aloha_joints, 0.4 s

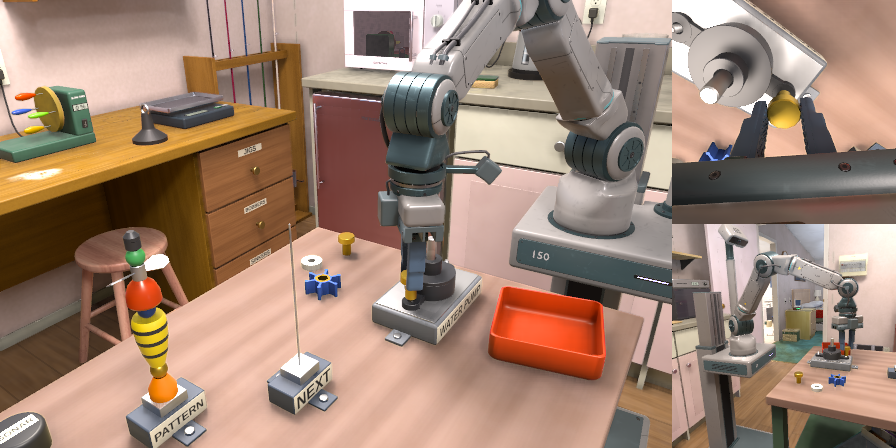R joints 30 36 25 81 -17 65 -129, 622 -144 1042, 1 -1 -100, 80 60 0, 28. Torso joints 538. Base. Camera 1187 113 1395, -76 -50 -41, -54 84 -3
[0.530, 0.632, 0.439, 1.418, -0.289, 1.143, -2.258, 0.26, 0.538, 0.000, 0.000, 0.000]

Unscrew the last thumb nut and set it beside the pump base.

[0.584, 0.645, 0.524, 1.414, -0.341, 1.160, -2.606, 0.00, 0.538, 0.000, 0.000, 0.000]
